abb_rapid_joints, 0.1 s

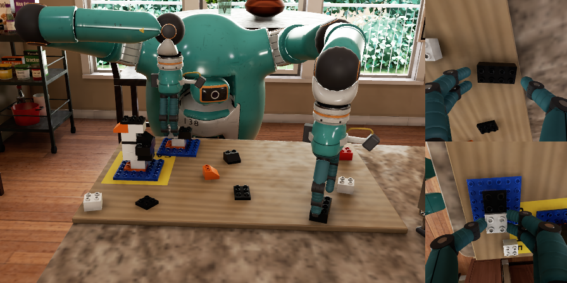R joints 120 61 -75 127 107 -87 99, 360 -88 68, 1 1 -100, 99 -12 1, 25, tips 0 -21 144, 12 21 146, -12 21 146. L joints 121 41 -101 39 -63 88 -2, 671 198 50, -1 -1 -100, 92 -39 -1, 75, tips 0 47 145, 12 -46 147, -12 -45 147. Torso joints 420. Base. Camera 1361 -25 438, -93 3 -38, 3 100 1
T_ROB_R: MoveAbsJ [119.9,61.0,-74.8,127.1,107.2,-86.5,99.5], vmax, fine, tool0;
T_ROB_R: g_MoveTo 25.4;
T_ROB_R: Set_thumb [0.0,-21.2,144.3];
T_ROB_R: Set_index [11.5,21.3,145.8];
T_ROB_R: Set_middle [-11.5,21.4,146.1];
T_ROB_L: MoveAbsJ [121.5,40.5,-101.0,39.0,-63.0,87.8,-1.6], vmax, fine, tool0;
T_ROB_L: g_MoveTo 75.3;
T_ROB_L: Set_thumb [0.0,46.8,145.4];
T_ROB_L: Set_index [11.5,-45.7,146.7];
T_ROB_L: Set_middle [-11.5,-45.4,146.8];
Set_torso [419.5];
Set_base [0.0,0.0,0.0];

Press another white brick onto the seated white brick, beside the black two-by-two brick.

T_ROB_R: MoveAbsJ [120.0,59.0,-75.6,126.0,106.9,-87.9,100.1], vmax, fine, tool0;
T_ROB_R: g_MoveTo 10.4;
T_ROB_R: Set_thumb [0.0,1.7,133.7];
T_ROB_R: Set_index [11.5,1.5,138.9];
T_ROB_R: Set_middle [-11.5,1.5,139.1];
T_ROB_L: MoveAbsJ [121.2,40.3,-101.0,38.6,-62.9,87.8,-1.9], vmax, fine, tool0;
T_ROB_L: g_MoveTo 74.8;
T_ROB_L: Set_thumb [0.0,46.9,145.4];
T_ROB_L: Set_index [11.5,-45.6,146.7];
T_ROB_L: Set_middle [-11.5,-45.3,146.9];
Set_base [-0.1,0.0,0.0];
